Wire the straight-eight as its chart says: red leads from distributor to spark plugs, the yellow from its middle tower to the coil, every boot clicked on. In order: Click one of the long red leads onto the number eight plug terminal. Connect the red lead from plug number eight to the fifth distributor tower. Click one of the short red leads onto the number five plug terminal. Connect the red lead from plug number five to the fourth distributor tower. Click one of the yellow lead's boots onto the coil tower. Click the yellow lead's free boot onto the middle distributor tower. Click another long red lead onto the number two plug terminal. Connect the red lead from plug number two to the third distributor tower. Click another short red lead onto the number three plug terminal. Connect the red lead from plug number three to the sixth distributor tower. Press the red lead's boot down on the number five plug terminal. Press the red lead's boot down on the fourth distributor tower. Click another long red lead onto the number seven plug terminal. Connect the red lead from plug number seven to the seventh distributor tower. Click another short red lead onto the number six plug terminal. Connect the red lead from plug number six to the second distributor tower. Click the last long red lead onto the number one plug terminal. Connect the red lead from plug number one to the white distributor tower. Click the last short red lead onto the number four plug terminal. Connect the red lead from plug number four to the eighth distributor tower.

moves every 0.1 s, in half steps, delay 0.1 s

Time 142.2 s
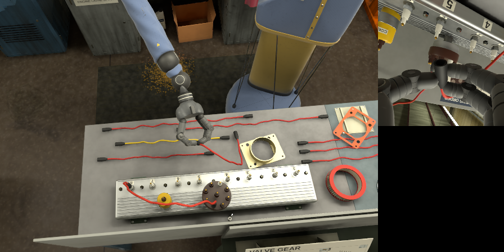C566 R501787355524535410592522533007t500485656i515515660m485514660e426704515

R490546441475506471500
R497536442478506474500e524576407
R506526445481504479500e526562412
R510516446484504482500e529556414
R511514445487504485500
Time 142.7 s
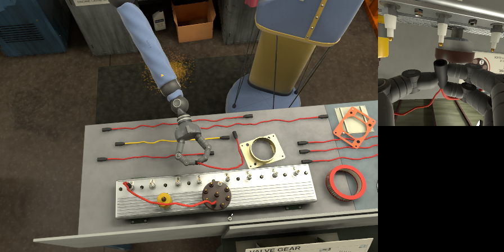C566 R500797340525512404596505526007t500485656i515515660m485514660e430721496

R510510452490502488500
R507506463491502489500
R504504482
R501500496
hold
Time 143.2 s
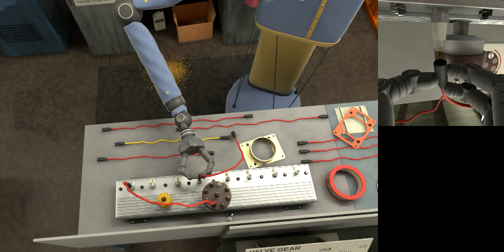C566 R503799326525500403597495525007t500485656i515515660m485514660e435731483

hold
hold
hold
hold
R499500501
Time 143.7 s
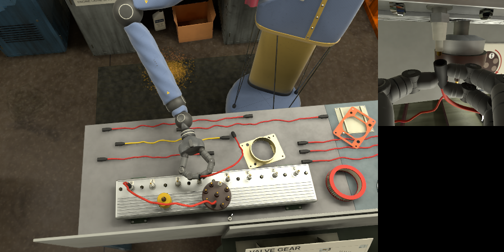C566 R503799326525500403597496525007t500485656i515515660m485514660e435731483

hold
R497498503
hold
hold
hold
